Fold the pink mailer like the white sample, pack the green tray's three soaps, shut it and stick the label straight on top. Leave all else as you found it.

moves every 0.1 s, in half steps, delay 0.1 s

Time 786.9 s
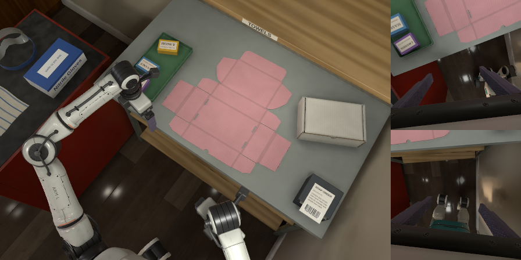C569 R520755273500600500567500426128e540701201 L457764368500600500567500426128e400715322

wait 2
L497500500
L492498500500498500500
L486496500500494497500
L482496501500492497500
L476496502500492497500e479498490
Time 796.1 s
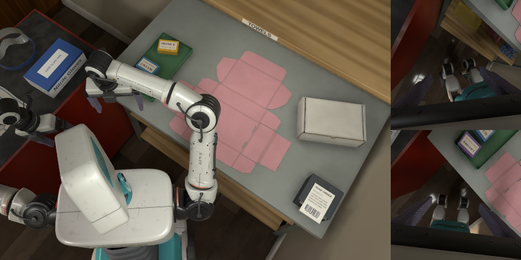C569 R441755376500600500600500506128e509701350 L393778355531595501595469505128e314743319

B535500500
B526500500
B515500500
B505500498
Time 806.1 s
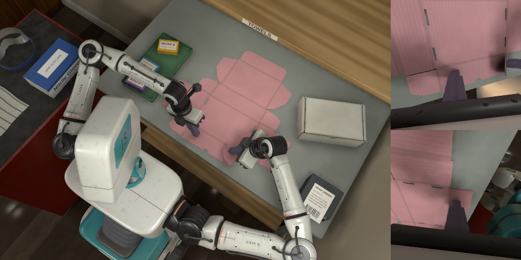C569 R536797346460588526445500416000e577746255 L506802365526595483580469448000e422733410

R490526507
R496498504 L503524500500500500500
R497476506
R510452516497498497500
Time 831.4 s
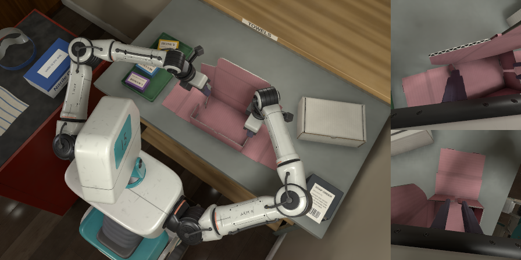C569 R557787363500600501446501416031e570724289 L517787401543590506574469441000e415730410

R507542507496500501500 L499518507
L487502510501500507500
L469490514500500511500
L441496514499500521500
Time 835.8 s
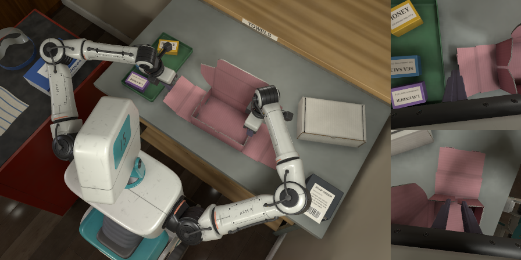C569 R557788363500600500445500416030e570724290 L481791411525597506583482448000e391733412

L544446479466508483500
L549452473466508483500e516506504
L554460471467508485531
L549476473474506483500
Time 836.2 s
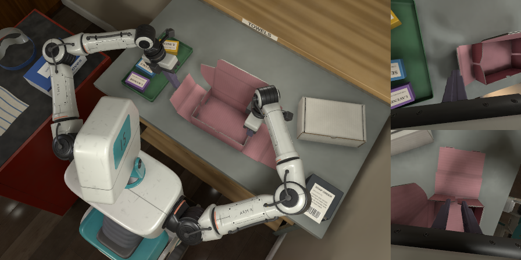C569 R557788363500600500445500416030e570724290 L490780405535591480577460450000e394735413

R507540501 L541494479480502480540
L535508481484500479540
L535518481486500480540
L540524480487500484538
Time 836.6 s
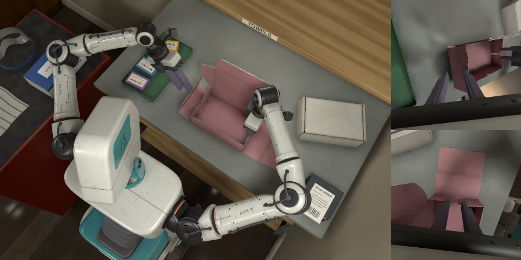C569 R557788363500600500446500416030e570725290 L498780401548582470569443456059e392741415

L541526479490500487500
L542524474493500490500e513510504
L539522472496500493490
L534520469500502500500
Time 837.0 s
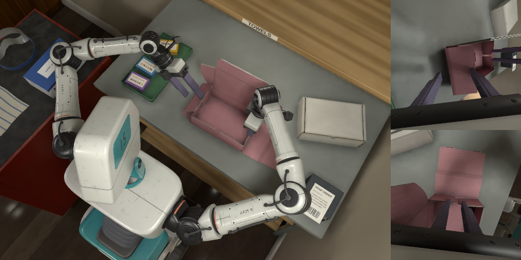C569 R557788363500600500446500416030e570724290 L506784395555576465564435459078e395744416

L527516473503502506479
L518512479509500508500
L510508484511500508500
L504506493509500506500
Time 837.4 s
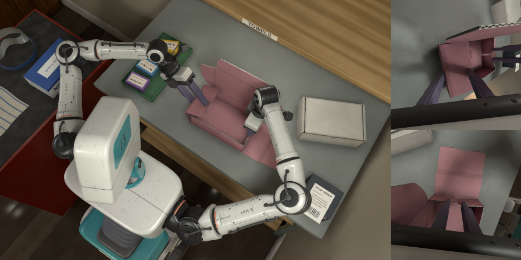C569 R557788363500600500446500416030e570724290 L509786390552580470566440456057e400741415

L504506499
hold
hold
hold
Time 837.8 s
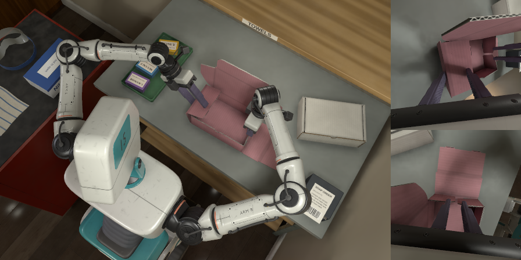C569 R557788363500600500446500416030e570724290 L509786389551581471567441455057e401740415

hold
L513506493511500511494
R507538501 L518508484523498523500
R507528501 L515514482528496525500
R507520501 L506524489530496521494
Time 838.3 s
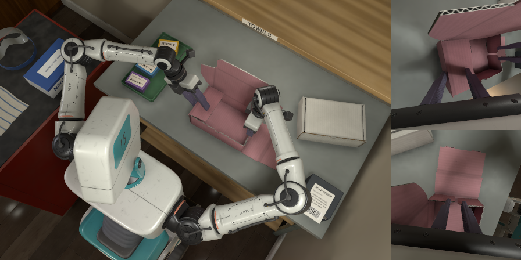C569 R557787363499600500446499416030e570724290 L511787386541589483574456449051e410732412

R507514501 L500528494530496521500e548450469
R507510501 L499530496530496521494e552454464
R507510501 L500530500528496523500e558462462
L500536500526494525497
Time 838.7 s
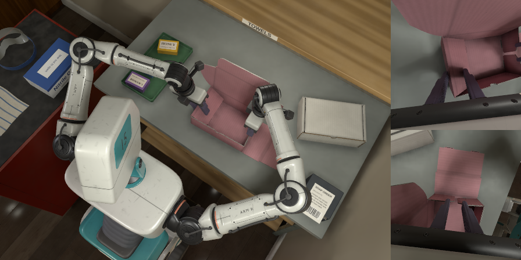C569 R558787363499600499446499416032e570724290 L511792385527596505581480444041e421723405

L501538501523494525500
L501540501517494523500
L503536503507498513500
L503528503501500504500
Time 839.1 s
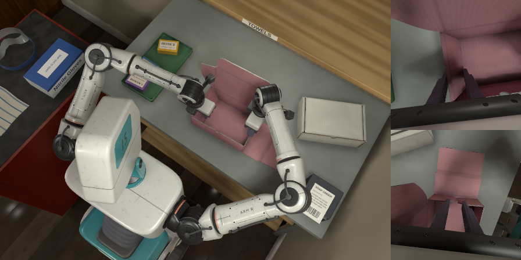C569 R558787363499600499446499416032e570724290 L511799385511598518584500446038e433721398

hold
L501508501500500500494
hold
L500504503
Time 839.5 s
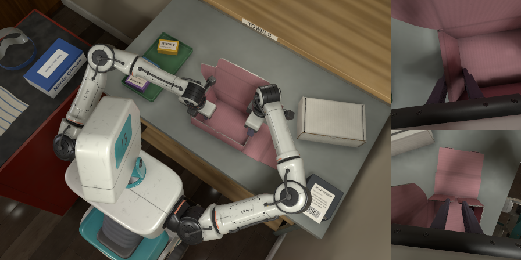C569 R558787363499600499446499416032e570724290 L511800386511598518584500446038e434721399

L496504504
R501508501499500501494 L496504504499500501494
R494484500500498500500 L492502506499500501500
R486462500501496501500e490480499 L490504507500500500494
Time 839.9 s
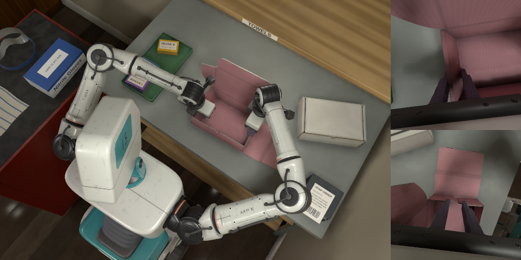C569 R558786363499600499446499416033e570724290 L510800386512598517585499447029e432722400

R477460506507484501500 L489502506
R473478510511472503500 L490502507500502503494
R473492513514466503494 L494502506
R473494516514464503500 L497504503503500503494
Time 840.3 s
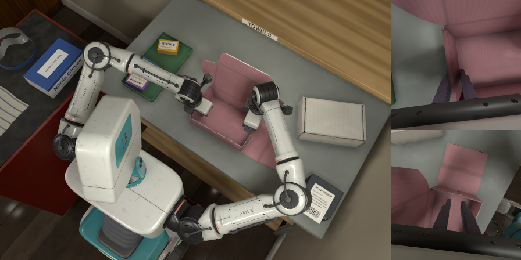C569 R552780365497600506462505407020e569722288 L508800388512598516584499446022e430722401

R473494516514464503494
R472496514513466504500 L500504500501500501494
R472496514513466504495
R472496514516466504500 L500502500500500503494
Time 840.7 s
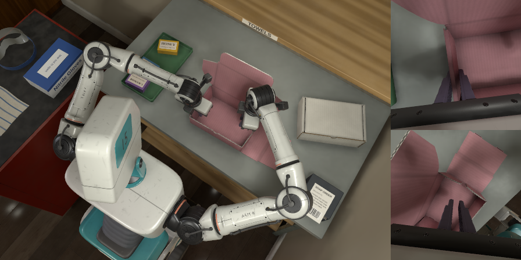C569 R546778368492599515488514402009e571725287 L508801388512598517585499447017e430721401

R472496514516466504497e506508489
R472496514514464503500 L501502499501500501495
R470496513514464503497
R472496511513466504500 L500502500501500501496
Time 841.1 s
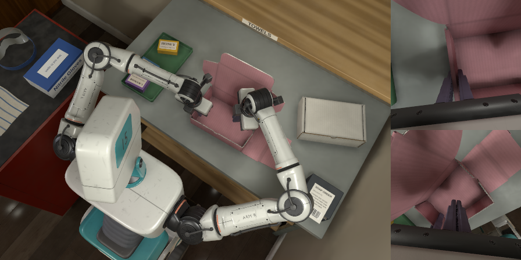C569 R539777371485596523514525404000e572727286 L508801388512598517585499447012e430721401

R475496514513466504500
R475498520516466504500 L500502500501500501497
R479502527516466504500
R482504533514466503500
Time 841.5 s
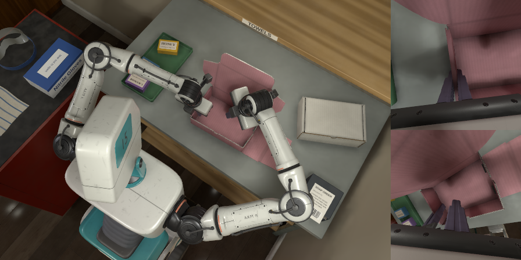C569 R534777375475593528537536414000e574731287 L508801388511598518585500447009e430721400

R485504535514464503500 L501502501500500500497
R485504535514464503500e500512523
R485506535514466503500
R485506535514466503500
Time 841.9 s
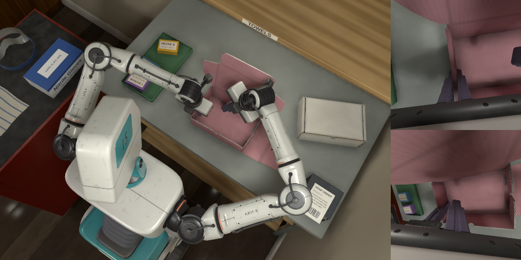C569 R530778383466589529557544431000e574734293 L508801388511598518585500447009e430722400

R486504537516466504500
R482506538514468503500
R462512547511474503500
R445516555507482501500 L500502500
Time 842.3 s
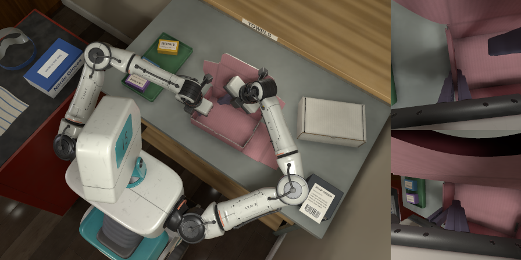C569 R525779392456585529570552451000e573738301 L508801388511598518585500447009e430722400

R444516551503492500500e476496555
R455512540503498500500e480492540
R476516521
R493522507
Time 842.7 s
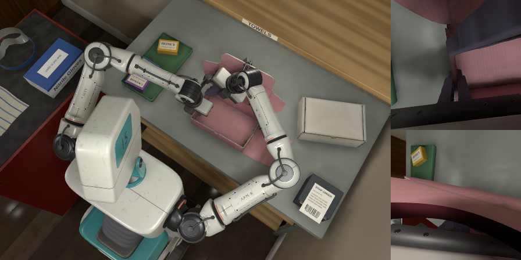C569 R515783400455585528572553455000e569737311 L508801388511598518585500447009e431721400

R500518500
R501516499
hold
hold
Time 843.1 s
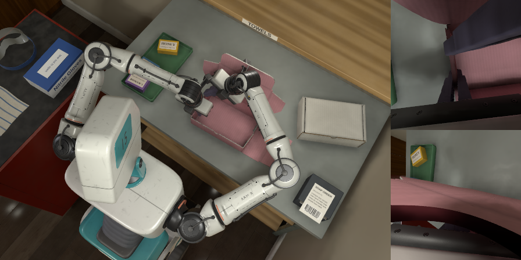C569 R515784400455584530571554455000e569739310 L508801388511598518585500447009e431721400

R501524499 L500508500
R501530499 L500512500
R503536497 L500518500
R503540497 L500522500
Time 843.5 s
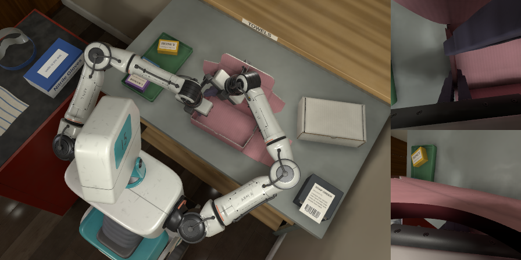C569 R515784400454583531570555455000e570739310 L508801388511598518585500447009e431722401

R503542497
hold
hold
hold
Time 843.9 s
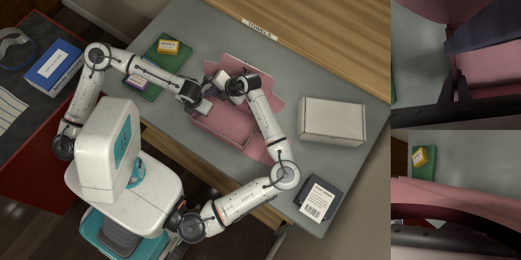C569 R515784400454583531570556456000e570740309 L508801388511598518585500447009e431722401

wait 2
R501538499 L500514500
R501536499 L500510500
R501540499
R503544497 L500514500
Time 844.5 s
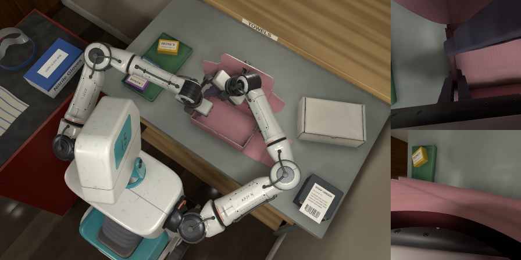C569 R515784400453583531570556456000e570740309 L508801388511598518585500447009e431722401

R503546497
hold
hold
hold
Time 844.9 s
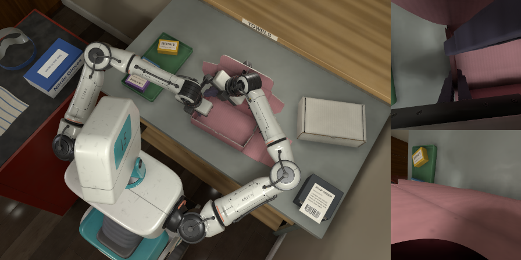C569 R515785400453583531570556456000e570740309 L508801388511598518585500447009e431722401

hold
R503532497 L500508500
R503522497 L500504500
R501516499
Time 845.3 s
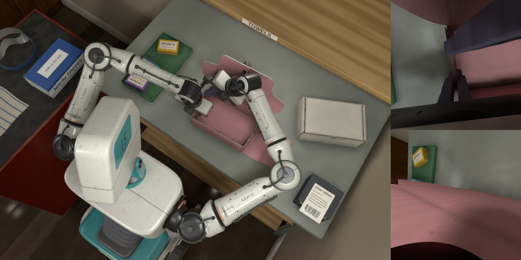C569 R515784400453583530570556456000e570740310 L508801388511598518585500447009e431722401

R501514499
R501514499
hold
hold
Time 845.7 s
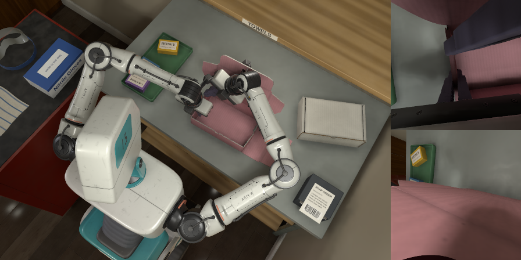C569 R515784400454584529571554455000e570739310 L508801388511598518585500447009e431722401

R501528499 L500506500
R501540499 L500510500
R501548499 L500514500
R501554499 L500516500
hold
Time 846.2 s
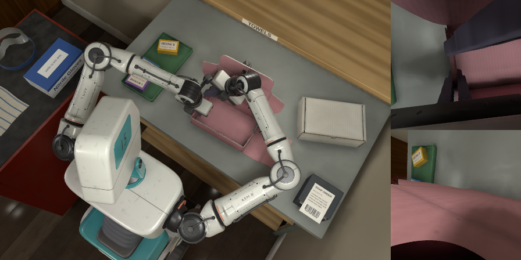C569 R515785400453583531570556456000e570740309 L508801388511598518585500447009e431722401

R501554499 L501516499500502500504
hold
hold
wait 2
R501534499 L500510500
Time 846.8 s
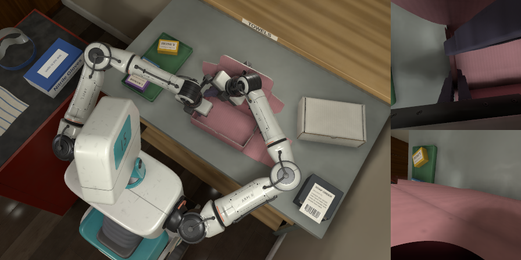C569 R515785400453582532570557456000e571741309 L508801388511598517585500447009e431722401

R501516499e492488509 L500504500e501492493
R501502499e490482507
R504488496 L499504501
R520476483 L487504504
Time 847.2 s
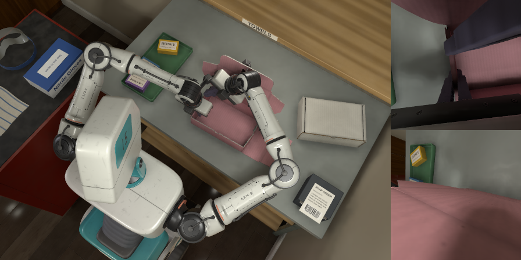C569 R515784400455584528571554455000e569738310 L508801388511598517584500446009e430721400

R539470466500500497500 L473504510
R558474445496498493500 L460504514
R569480428490498487500 L456504516
R573488418487498482500e512482442 L456504516
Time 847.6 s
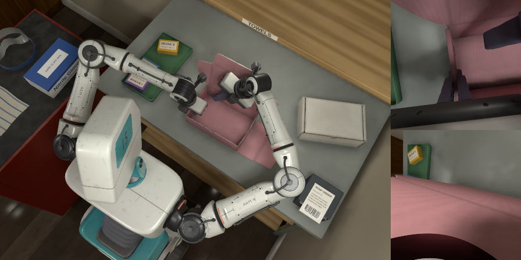C569 R527778389459587526574549454000e573737301 L501801390512598517584499446009e423721403

R575498413486496477500e510482445 L455504517
R576508412484496473500e508488449 L455504517
R576516412483496472500e507494450 L456504516
R575530416482496473500e508502455 L456504516
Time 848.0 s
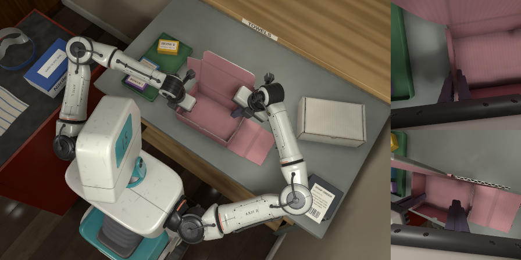C569 R544779370476596516583529452000e575734288 L491801393512598517584499446009e414721405

R572546422483496475500e508508458 L456504516
R566564430483496475500 L458504517
R559572440484496476500 L458504517
R545564455487498482500 L463504514
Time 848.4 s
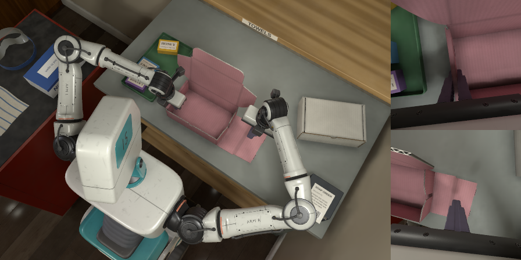C569 R558791355493600504587508452000e577738280 L482801396512598517584500446009e404722407

R532548467491498486500 L470504510
R517528483 L483504506e484496499
R504508496497500497500 L493504504
R500500500
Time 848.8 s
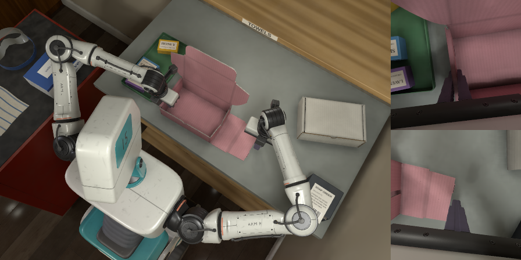C569 R563798350500600500588500452000e578740278 L478801397512598517584500446009e399722407

hold
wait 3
R499500499
hold
hold
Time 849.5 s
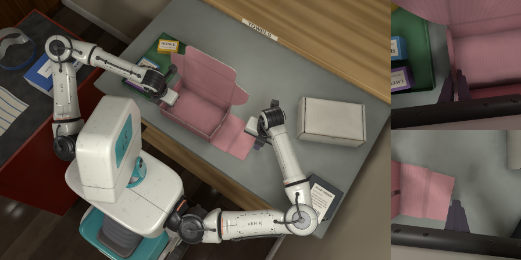C569 R562798350500600500588500452000e578740277 L478801398512598517584500446009e399722407

hold
R500512500
R500524500
R499528499
R499526499
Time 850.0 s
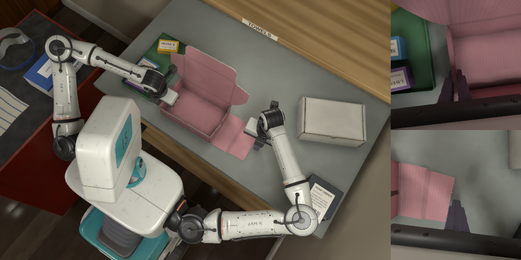C569 R562801350500600500588500452000e578741277 L478801398512598517584500446009e399722407

R493516504
R487508510
R484508510
R486508509503500500500
